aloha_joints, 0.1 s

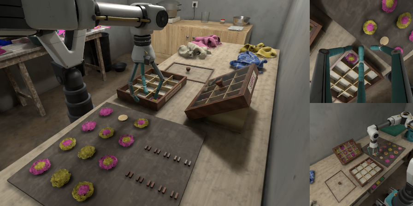R joints 109 22 -103 100 -82 82 59, 484 18 83, 4 -4 -100, -95 -30 -2, 61, tips 0 -40 200, 35 20 200, 27 -15 166. Torso joints 269. Base. Camera 878 -474 472, -48 68 -56, 82 57 -1
[1.907, 0.382, -1.796, 1.737, -1.436, 1.435, 1.022, 0.35, 0.000, -0.040, 0.200, 0.035, 0.020, 0.200, 0.027, -0.015, 0.166, 0.269, 0.000, 0.000, 0.000]

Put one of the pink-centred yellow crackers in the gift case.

[1.833, 0.569, -1.752, 1.692, -1.322, 1.422, 0.781, 0.35, 0.000, -0.039, 0.200, 0.035, 0.020, 0.200, 0.027, -0.016, 0.166, 0.269, 0.000, 0.000, 0.000]
